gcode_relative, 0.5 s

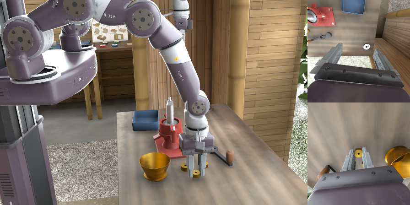R 493 -150 28, -1 1 -100, -97 -23 1, 24. L 455 320 318, 0 0 -100, 0 100 0, 94. Base. Camera 453 -956 552, -9 93 -35, 100 8 -5

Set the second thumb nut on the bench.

T1 G91 G1 X0.2 Y0.6 Z-11.5 A0.3 B0.1 C-1.0 S19.7
T2 G91 G1 X-0.3 Y0.1 Z0.1
